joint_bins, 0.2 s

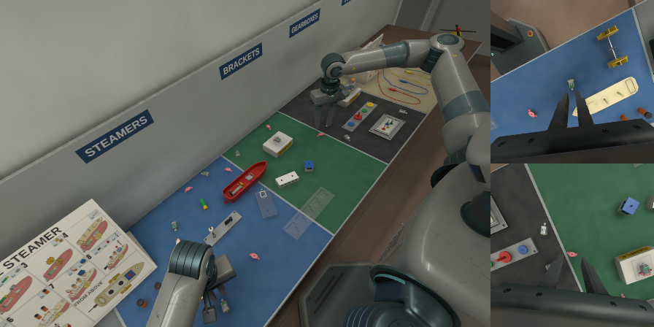R joints 107 60 -105 109 -82 87 -102, 556 -364 71, 0 0 -100, 50 86 0, 44. L joints 103 78 -96 137 -84 92 -138, 392 382 65, 0 0 -100, 30 96 0, 17. Torso joints 569. Base. Camera 173 387 786, 51 -40 -76, -70 -70 -11

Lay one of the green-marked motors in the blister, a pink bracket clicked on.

126 128 128 128 127 127 128 88 127 128 128 128 127 128 128 34 128 128 128 128
